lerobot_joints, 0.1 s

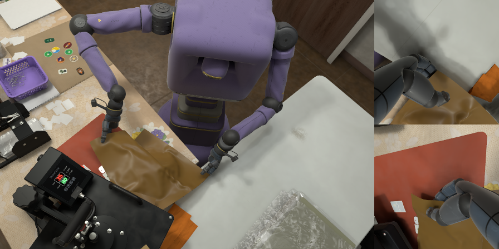R joints 104 76 -123 118 -144 49 62, 521 -425 160, 97 0 -25, -25 -16 -95, 0, tips 24 34 105, 26 48 106, 7 48 106. L joints 37 12 -49 87 -155 56 -1, 575 4 54, 69 -71 -18, 5 -20 98, 31, tips 21 -18 106, 26 -65 107, 7 -65 107. Torso joints 322. Camera 1002 -172 1279, -47 6 -88, -8 99 11
{"right_j1.pos": 103.7, "right_j2.pos": 76.3, "right_j3.pos": -123.1, "right_j4.pos": 118.3, "right_j5.pos": -144.0, "right_j6.pos": 48.8, "right_j7.pos": 62.5, "right_grip.pos": 0, "right_thumb_x.pos": 23.9, "right_thumb_y.pos": 34.2, "right_thumb_z.pos": 104.7, "right_index_x.pos": 26.3, "right_index_y.pos": 47.9, "right_index_z.pos": 105.9, "right_middle_x.pos": 7.2, "right_middle_y.pos": 47.8, "right_middle_z.pos": 105.8, "left_j1.pos": 36.6, "left_j2.pos": 12.0, "left_j3.pos": -48.5, "left_j4.pos": 86.7, "left_j5.pos": -154.9, "left_j6.pos": 55.6, "left_j7.pos": -1.2, "left_grip.pos": 38, "left_thumb_x.pos": 20.7, "left_thumb_y.pos": -18.3, "left_thumb_z.pos": 106.1, "left_index_x.pos": 26.3, "left_index_y.pos": -64.9, "left_index_z.pos": 107.3, "left_middle_x.pos": 7.2, "left_middle_y.pos": -64.9, "left_middle_z.pos": 107.3, "t1.pos": 321.7}

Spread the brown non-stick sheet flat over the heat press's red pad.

{"right_j1.pos": 103.7, "right_j2.pos": 76.3, "right_j3.pos": -123.1, "right_j4.pos": 118.3, "right_j5.pos": -144.0, "right_j6.pos": 48.8, "right_j7.pos": 62.5, "right_grip.pos": 0, "right_thumb_x.pos": 24.0, "right_thumb_y.pos": 37.1, "right_thumb_z.pos": 104.0, "right_index_x.pos": 26.3, "right_index_y.pos": 45.2, "right_index_z.pos": 104.6, "right_middle_x.pos": 7.2, "right_middle_y.pos": 45.2, "right_middle_z.pos": 104.6, "left_j1.pos": 36.6, "left_j2.pos": 12.0, "left_j3.pos": -48.5, "left_j4.pos": 86.7, "left_j5.pos": -154.9, "left_j6.pos": 55.6, "left_j7.pos": -1.2, "left_grip.pos": 25, "left_thumb_x.pos": 22.7, "left_thumb_y.pos": -26.5, "left_thumb_z.pos": 105.1, "left_index_x.pos": 26.3, "left_index_y.pos": -61.5, "left_index_z.pos": 107.6, "left_middle_x.pos": 7.2, "left_middle_y.pos": -61.5, "left_middle_z.pos": 107.6, "t1.pos": 321.7}
